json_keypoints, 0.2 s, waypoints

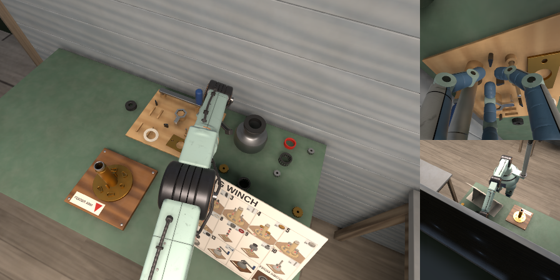R 705 183 67, 11 18 -98, -66 75 6, 16, tips 0 -16 147, 14 8 146, -14 8 146. Base. Camera 209 -19 867, 48 18 -86, 40 -91 4
{"arm": {"points": [691.7, 161.3, 184.6, 717.3, 169.5, 66.2, 693.5, 196.8, 68.5], "thumb": [0.0, -16.4, 146.6], "index": [13.7, 8.1, 146.4], "middle": [-13.8, 8.0, 146.5]}, "base": [0.0, 0.0, 0.000]}

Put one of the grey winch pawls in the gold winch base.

{"arm": {"points": [691.1, 162.7, 180.6, 718.3, 171.5, 62.7, 692.3, 196.6, 64.1], "thumb": [0.0, -16.2, 147.0], "index": [14.6, 8.0, 146.3], "middle": [-14.6, 8.0, 146.3]}, "base": [0.2, -0.5, 0.001]}
